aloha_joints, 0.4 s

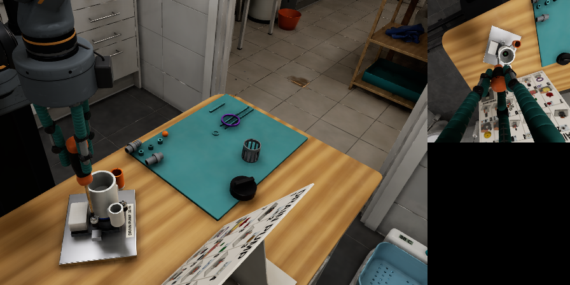R joints 6 -13 -2 128 -16 65 -35, 447 14 242, -1 2 -100, -39 92 2, 31. Torso joints 777. Base. Camera 880 -180 672, -47 60 -65, 74 67 8
[0.110, -0.224, -0.043, 2.226, -0.286, 1.128, -0.604, 0.24, 0.777, 0.000, 0.000, 0.000]

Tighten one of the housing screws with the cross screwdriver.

[0.245, -0.458, -0.006, 2.180, -0.301, 1.154, -1.432, 0.14, 0.777, 0.000, 0.000, 0.000]
